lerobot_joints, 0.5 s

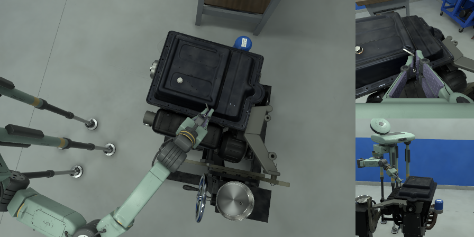R joints -27 98 -80 78 -82 47 -2, 400 731 1028, -25 78 -58, 95 31 0, 4. Torso joints 617. Camera 476 552 1885, -14 9 -99, 56 83 0
{"j1.pos": -27.1, "j2.pos": 98.5, "j3.pos": -80.0, "j4.pos": 78.0, "j5.pos": -82.2, "j6.pos": 46.7, "j7.pos": -2.0, "grip.pos": 3, "t1.pos": 617.1}

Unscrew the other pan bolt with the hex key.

{"j1.pos": -36.1, "j2.pos": 107.6, "j3.pos": -88.7, "j4.pos": 86.8, "j5.pos": -121.2, "j6.pos": 65.2, "j7.pos": 67.3, "grip.pos": 0, "t1.pos": 617.5}
